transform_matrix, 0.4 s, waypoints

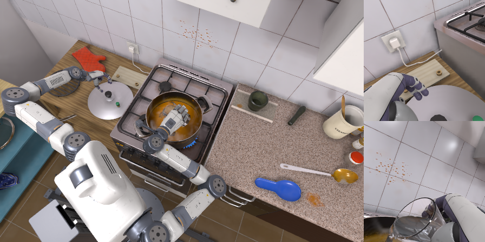R 492 114 353, 59 34 -73, 79 -6 61, 59, tips 17 11 124, 20 84 125, 4 86 125, -13 87 121, -27 82 109. L 390 614 144, 9 -33 -94, -96 -27 0, 60, tips 15 -9 124, 24 -84 125, 6 -85 125, -10 -40 66, -21 -39 59. Base. Camera 116 -257 1326, 34 29 -89, 72 -69 5
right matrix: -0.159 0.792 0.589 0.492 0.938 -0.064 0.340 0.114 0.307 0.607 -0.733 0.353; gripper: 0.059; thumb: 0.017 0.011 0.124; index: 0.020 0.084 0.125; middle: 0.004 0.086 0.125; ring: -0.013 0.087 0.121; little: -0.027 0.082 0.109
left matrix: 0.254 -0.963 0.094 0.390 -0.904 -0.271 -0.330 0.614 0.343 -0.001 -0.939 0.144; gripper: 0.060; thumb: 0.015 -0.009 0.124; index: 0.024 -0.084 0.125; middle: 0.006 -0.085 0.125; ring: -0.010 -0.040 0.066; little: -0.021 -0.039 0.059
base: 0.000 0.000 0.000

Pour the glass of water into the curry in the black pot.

right matrix: -0.171 0.764 0.622 0.489 0.963 -0.004 0.271 0.114 0.210 0.645 -0.735 0.351; gripper: 0.045; thumb: 0.016 0.048 0.115; index: 0.020 0.068 0.124; middle: 0.004 0.073 0.124; ring: -0.012 0.082 0.121
left matrix: 0.254 -0.963 0.093 0.389 -0.906 -0.271 -0.326 0.613 0.339 -0.002 -0.941 0.144; index: 0.023 -0.085 0.126; middle: 0.006 -0.084 0.125
